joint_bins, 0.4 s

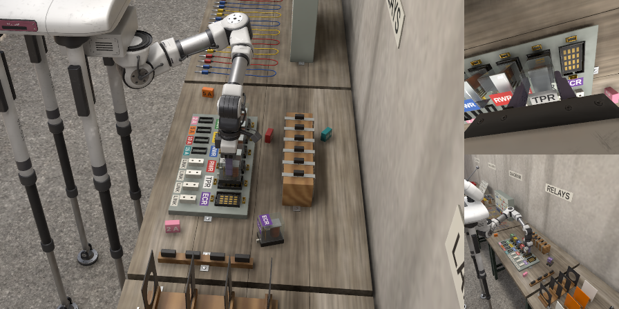R joints -29 104 95 124 81 78 86, 571 -219 96, -1 0 -100, 0 -100 0, 50. Torso joints 672. Base. Camera 731 -1653 1312, -8 77 -63, 100 10 -1

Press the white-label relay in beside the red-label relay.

130 123 138 127 137 123 126 92 128 128 128 128
